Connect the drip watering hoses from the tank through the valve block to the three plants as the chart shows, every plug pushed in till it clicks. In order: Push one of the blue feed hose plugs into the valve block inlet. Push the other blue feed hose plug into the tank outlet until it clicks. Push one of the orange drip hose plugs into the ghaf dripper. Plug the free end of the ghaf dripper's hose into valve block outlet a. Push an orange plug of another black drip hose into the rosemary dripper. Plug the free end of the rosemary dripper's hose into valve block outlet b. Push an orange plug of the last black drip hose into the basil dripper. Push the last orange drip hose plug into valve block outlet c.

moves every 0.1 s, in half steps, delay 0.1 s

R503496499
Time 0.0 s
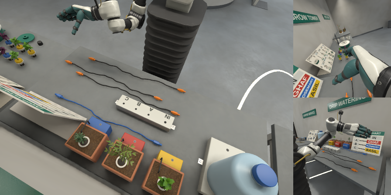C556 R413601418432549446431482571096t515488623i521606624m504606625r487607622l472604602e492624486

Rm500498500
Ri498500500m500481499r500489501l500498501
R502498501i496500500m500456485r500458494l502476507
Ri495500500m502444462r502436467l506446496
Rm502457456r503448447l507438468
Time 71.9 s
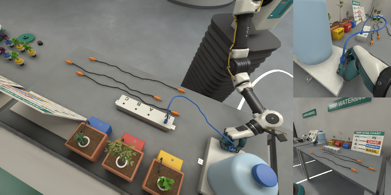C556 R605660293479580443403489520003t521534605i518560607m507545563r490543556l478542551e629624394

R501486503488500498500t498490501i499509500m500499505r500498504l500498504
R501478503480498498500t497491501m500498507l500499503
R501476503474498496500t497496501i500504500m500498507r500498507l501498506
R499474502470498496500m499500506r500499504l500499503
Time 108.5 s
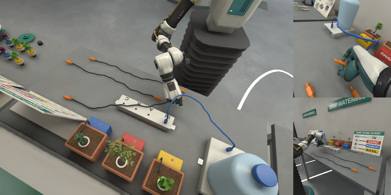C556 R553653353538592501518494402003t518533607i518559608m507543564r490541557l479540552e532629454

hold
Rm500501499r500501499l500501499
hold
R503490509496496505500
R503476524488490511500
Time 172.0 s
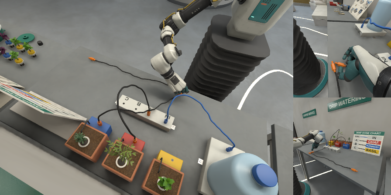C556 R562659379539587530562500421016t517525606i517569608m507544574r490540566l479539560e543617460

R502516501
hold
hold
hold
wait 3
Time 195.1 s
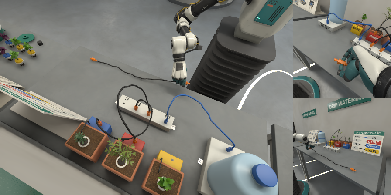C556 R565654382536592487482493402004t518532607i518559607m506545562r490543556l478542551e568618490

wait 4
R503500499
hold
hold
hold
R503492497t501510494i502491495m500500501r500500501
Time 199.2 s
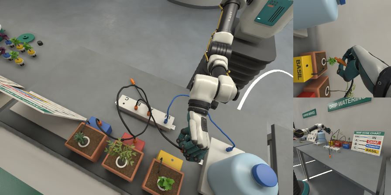C556 R536616279447573458535473410002t520534606i518558607m506545562r490543556l478542551e591602388

R499564497506480552500t501522485i505479485r500500499
R501564496504482546500t501518489i504482489m500500498r499501498l500501499
R501564498501486534500t500514493i503486492m500501498l500501498
R499550502499492523500t500512494i503488493m500500499l500501499
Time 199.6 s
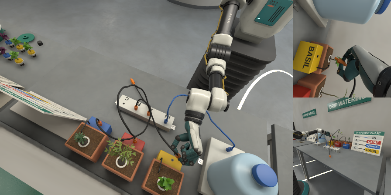C556 R535631278430550450555494417002t520534606i518558607m506545561r490544555l478542550e593607390

R501538504499496515500m500500501
R503518503
R504504501i497487492r500499501l501499501
Rt502514493i496486491m500500501
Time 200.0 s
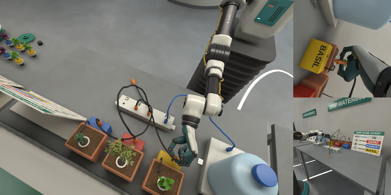C556 R535638278427544448558499418002t518534606i526557608m506546562r489544555l478543550e593608391

Rt503512494i497487492
Ri501487492
Rt502513493i503488493
R503494503
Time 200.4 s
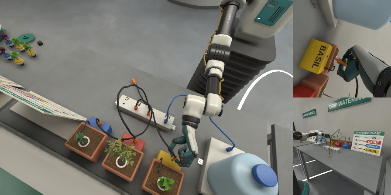C556 R535638278427544448558499418003t520533607i518558607m506546562r490543556l478542551e593608391

R503492503
Ri498487492
hold
hold
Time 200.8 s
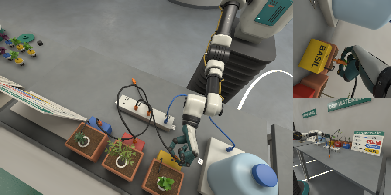C556 R535637278427544448558499418003t519533606i520558608m506546562r490543556l478542551e593608392

Ri502488493
hold
hold
hold
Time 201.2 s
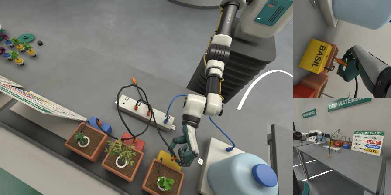C556 R535637278427544448558499418003t520533606i518558607m506546562r490543556l478542551e593608392

hold
hold
hold
hold
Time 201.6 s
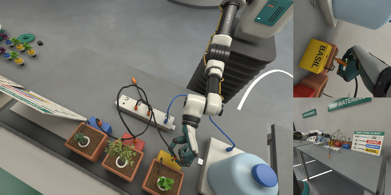C556 R535637278427544448558499418003t520533606i518558607m506546562r490543556l478542551e593608392

hold
hold
hold
R502508501507498504500
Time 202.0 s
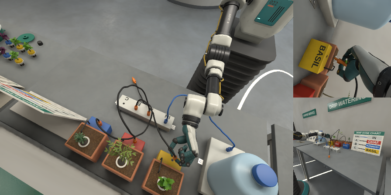C556 R535637278427544448558499418003t520533606i518558607m506546562r490543556l478542551e593608392

R503518499511498510500
R503520499513498511500t500513494
R503516499511498510500
R502506501
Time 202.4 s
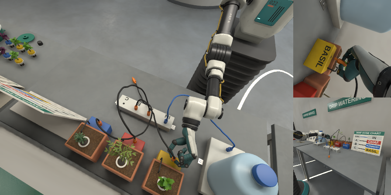C556 R535642278425543450559509420003t520533607i518558607m506546562r490543556l478542551e593606390

hold
hold
hold
hold
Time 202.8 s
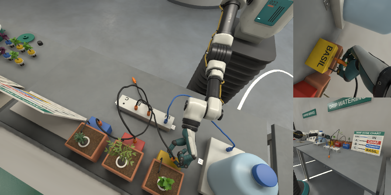C556 R535642278424543450559511420003t519533607i518558607m506546562r490543556l478542551e593605389

hold
hold
hold
hold
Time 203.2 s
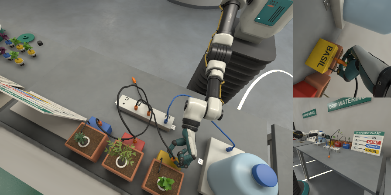C556 R535642278424543450559511420003t519533607i518558607m506546562r490543556l478542551e593605389

hold
hold
hold
R502504501
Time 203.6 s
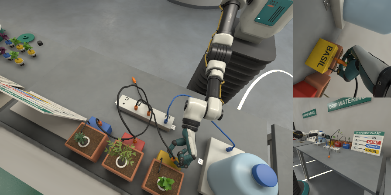C556 R535642278424543450559511420003t519533607i518558607m506546562r490543556l478542551e593605389

R502510501498500499500
R503510503
R505506504t500513493i503487492
R511502506
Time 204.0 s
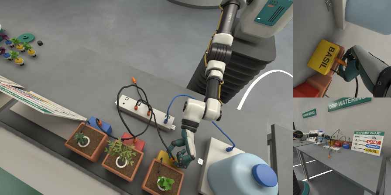C556 R535645278425543450559510420003t519533607i518558607m506546562r490543556l478542551e593605389

R512502508
R510504508497500497500
R506508506495500496500t500515492i503485490
R504508506497500497500t501518490i504482488
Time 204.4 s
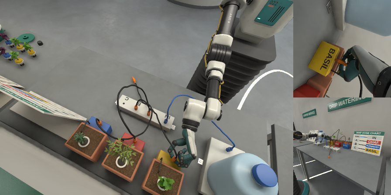C556 R536645278425542449559508419003t518533606i518558608m506546562r490543556l478542551e594607390

Rt502521488i505480486
Rt503523486i505478483
Rt503525484i506476481
R504506506t504526482i507475479
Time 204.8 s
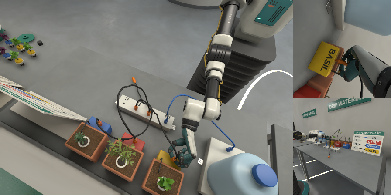C556 R536645278425542449559506419002t518534606i518558608m506546562r490543556l478542551e594607391

R503510505501500498500t504527481i507474478
R504516508499500496500t504527482
R504520508496500494500i507473478
R503522509494500494500
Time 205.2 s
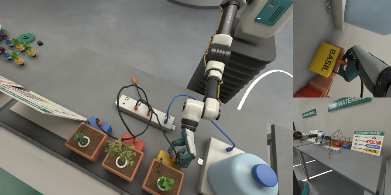C556 R536646278426542448559503419002t517535606i518559608m506546562r490543556l478542551e593607391

R503522509494500494500
R503522509496500494500
R504524508497498495500
R504524508499498496500
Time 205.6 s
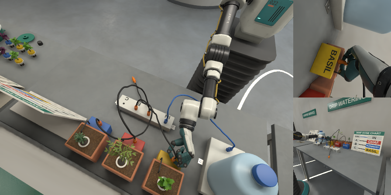C556 R536647279427542445558496419001t516536605i518559608m506546562r490543556l478542551e592608392

R506524508
R506526508501500496500
hold
Rt507526481i507473479
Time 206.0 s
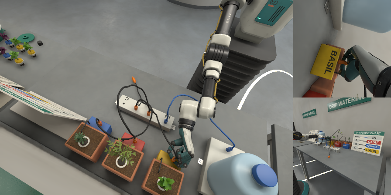C556 R536648279428542444558493419001t514536605i518559607m506546562r490543556l478542551e592609392

hold
hold
R503524509
R503524509503498499500
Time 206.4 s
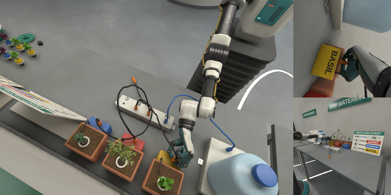C556 R536648279428542444558493419001t514537605i518559607m506546562r490543556l478542551e592609392

R503528509
R504530508503500499500
hold
hold
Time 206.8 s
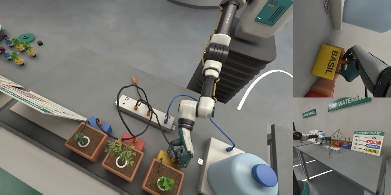C556 R536648279429542444558491419001t513537604i518560607m506546562r490543556l478542551e591609392

R504528508504498499500
R502530507
R502532507
R502526507
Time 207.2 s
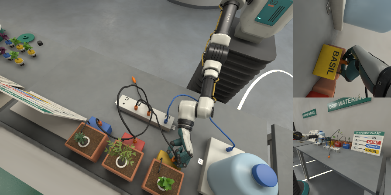C556 R535649279429542443559491420001t513537604i518560607m506546562r490543556l478542551e591608392

hold
hold
R505516504515500507500t508524483i507472480
R505506504525500514500t507518489i505478486m500499502r500499502l500499501
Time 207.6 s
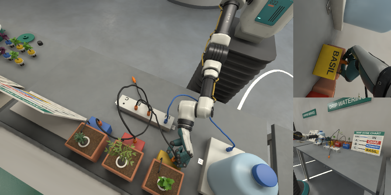C556 R535649279429542443559491420000t513537604i518560607m506546562r490543556l478542551e591608392

R506502502520500511500t504504498i501493496m500498507r500499504l501498505
R505502504509500505500t502491502i499506500m500500508r500498508
R508500509t501490502i499509500m500499509r500499505l501499507
R515498511t502488503i499510501m500498504
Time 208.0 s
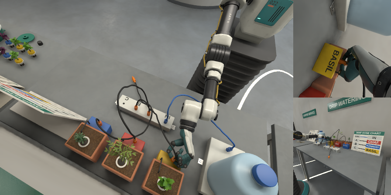C556 R536649279426543448559504419006t516532606i518562607m506544569r490541561l479540555e592607391

R526490517t500494501m500499504r500500502
R531482521t500498499i500501500m500500502
R527472520t500501499i500499500r500500502
R519460513r500500502
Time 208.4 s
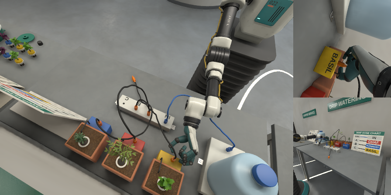C556 R541648283426543448559504419017t517524607i517570608m506543574r490541564l479540559e597613395

R508444507
R504430501
R503410499
R504400501
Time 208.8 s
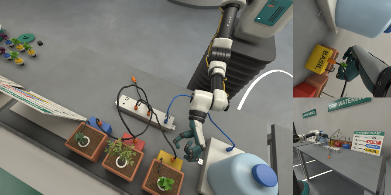C556 R542635284426543448559504419016t517525607i517569608m506543574r490541566l479540559e600615397

R505394504
R508398509501500498500
R504424525503502491500
R499458546504506480500
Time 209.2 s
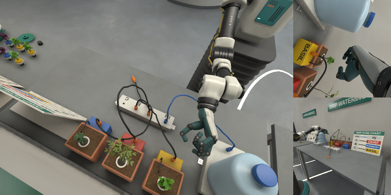C556 R543615285427544448559504419016t517525607i517569608m506543574r490541566l479540559e601612394

R494472574508510469500
R492466594509512459500
R492460607512510458500
R491464611515510461500
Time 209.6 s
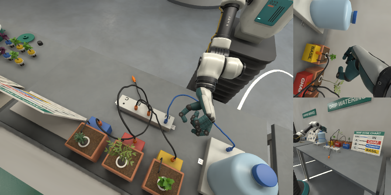C556 R541609302436563456553495416016t517525607i517569608m506543574r490541566l479540559e598615397

R484476606517512468500
R476490599516518476500
R469506593517532487500
R465516587518546496500
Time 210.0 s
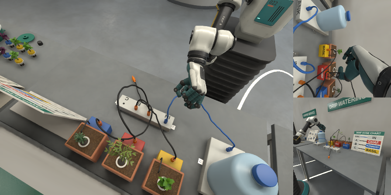C556 R537606324447579470542494410016t517525607i517569608m506543574r490541566l479540559e587619404

R461526586520552502500
R456528589520552504500
R453532592518552508500
R450534593515552511500
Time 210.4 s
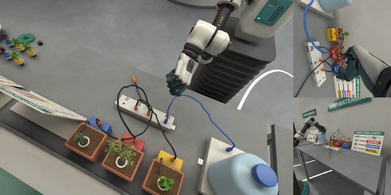C556 R528612344441581501508507401016t517525607i517569608m506543574r490541566l479540559e587622410

R450536595514554515500
R451536591513552517500
R451540583511552516500
R452546575510552516500
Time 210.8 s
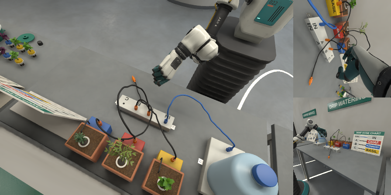C556 R517619364440574531470515406016t517525607i517569608m506543574r490541566l479540559e586628419

R453556565506554513500
R454566556503554509500
R455572548503554509500
R456572544503552511500
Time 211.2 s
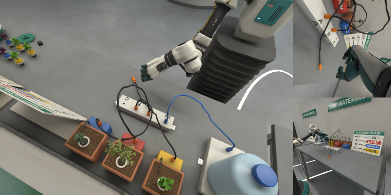C556 R507632378452568555435514425016t517525607i517569608m506543574r490541566l479540559e583630428

R456576544501552517500
R456578544501548523500
R464576539501538522500
R474566529501526517500
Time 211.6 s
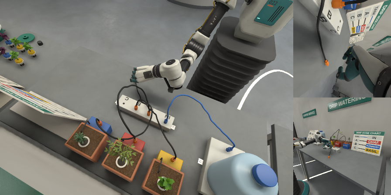C556 R498649388467562571411505454016t517525607i517569608m506543574r490541566l479540559e579629429

R486554516501516509500
R498538506
R504518501
hold
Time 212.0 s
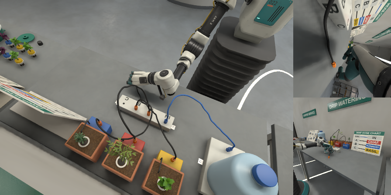C556 R495660391471560575407500463016t517525607i517569608m506543574r490541566l479540559e578628428

R502496501
hold
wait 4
R498502512t500501499i500498499
R494510525t500506498i501493498m500500498r500500498l500500499
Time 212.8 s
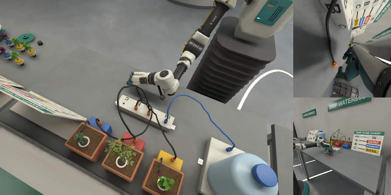C556 R495660391470560574407500463016t517525607i517569608m506543574r490541566l479540559e578628428

R491518535t500502499i501497499m500500499r500499500l500499500
R489520532t500507498i501493498m500500498r500500498l500500499
R494524523t500499501i499502501m500500501r500500501l500500501
R499524510r500500501
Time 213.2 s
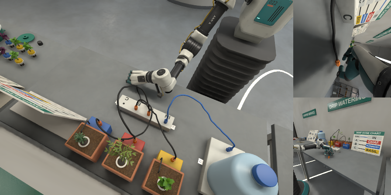C556 R492665397470560574407500463008t517530605i518563606m506543573r490540564l478539559e577630434

R501518503499498502500i499504502
R503510499t500498501
hold
hold
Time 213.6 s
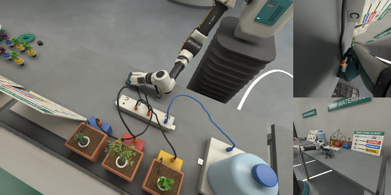C556 R492669398469560574408500462012t517528606i517566608m506543574r490540566l478539559e577630435

hold
R502498501t500505500i500495500
hold
Ri501495500
Ri501495500
Rt501499499i501497498
